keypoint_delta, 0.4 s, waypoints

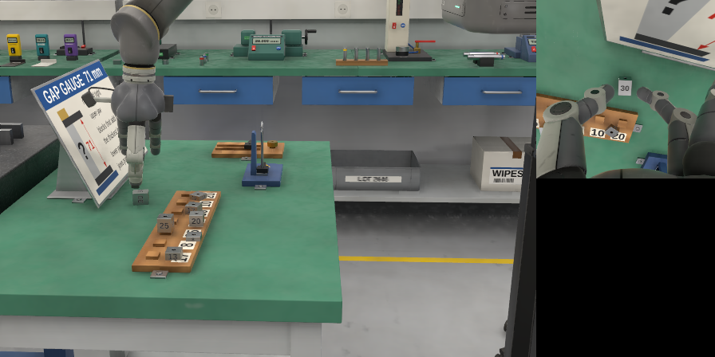R -256 384 1289, -9 100 -1, -11 0 99, 33, tips 0 -29 176, 30 122 159, 0 27 178, -30 124 157. Base. Camera 1298, 0 30 95, 100 1 0

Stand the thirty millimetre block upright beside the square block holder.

R500539501501500493499501502t500500500i500504496m500500500r500500501 B500500500
